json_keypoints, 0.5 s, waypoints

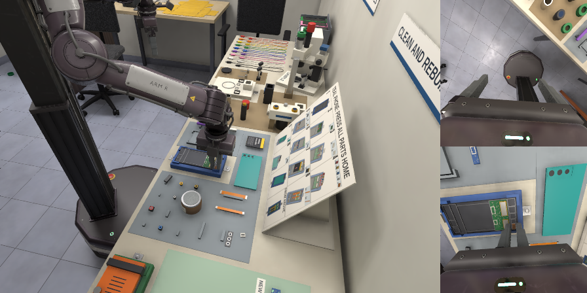R 377 -378 38, 0 0 -100, 85 -53 0, 11. L 268 148 237, 0 0 -100, 0 -100 0, 110. Base. Camera 200 -932 652, 24 70 -68, 95 -30 2
{"right": {"points": [376.9, -378.1, 158.2, 363.5, -369.3, 38.2, 389.9, -386.1, 38.1]}, "left": {"points": [268.6, 148.2, 356.5, 268.4, 83.3, 236.5, 268.4, 213.3, 236.6]}, "base": [0.0, 0.0, 0.000]}

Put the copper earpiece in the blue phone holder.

{"right": {"points": [378.4, -376.3, 161.5, 365.1, -367.5, 41.5, 391.5, -384.2, 41.4]}, "left": {"points": [268.3, 148.3, 356.6, 268.2, 83.3, 236.6, 268.1, 213.3, 236.6]}, "base": [0.1, 0.0, 0.000]}
